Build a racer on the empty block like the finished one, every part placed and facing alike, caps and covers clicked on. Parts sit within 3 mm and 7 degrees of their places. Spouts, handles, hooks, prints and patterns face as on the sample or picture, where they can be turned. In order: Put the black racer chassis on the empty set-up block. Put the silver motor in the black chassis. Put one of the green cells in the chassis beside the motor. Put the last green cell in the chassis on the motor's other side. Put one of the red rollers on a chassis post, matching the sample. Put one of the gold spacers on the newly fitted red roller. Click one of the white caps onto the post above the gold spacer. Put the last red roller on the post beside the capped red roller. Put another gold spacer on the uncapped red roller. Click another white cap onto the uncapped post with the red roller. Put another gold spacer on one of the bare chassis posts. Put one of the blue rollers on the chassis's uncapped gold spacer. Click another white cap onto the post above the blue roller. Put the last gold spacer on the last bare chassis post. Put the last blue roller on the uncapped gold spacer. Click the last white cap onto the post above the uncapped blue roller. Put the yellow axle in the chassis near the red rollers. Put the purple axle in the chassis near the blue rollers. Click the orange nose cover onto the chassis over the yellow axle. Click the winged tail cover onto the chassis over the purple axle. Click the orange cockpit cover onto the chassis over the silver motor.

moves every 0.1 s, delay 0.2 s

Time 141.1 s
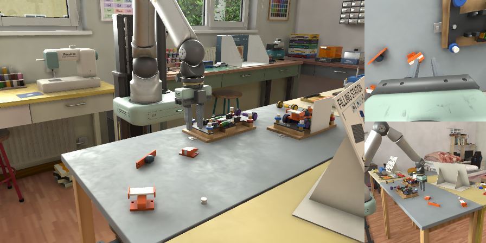C518 R512578459506600493582499557031e469461520

R502504446497501498500
R502504446497502498500
R502504446496502498500e499528472
R503504446496501498500
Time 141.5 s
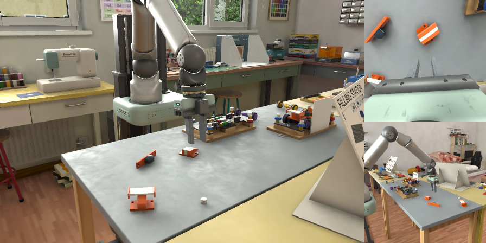C518 R513579438508599489583500555031e469469510

R502504445496501498500
R502503446496502498500
R502504446497502498500
R503505447497501498500
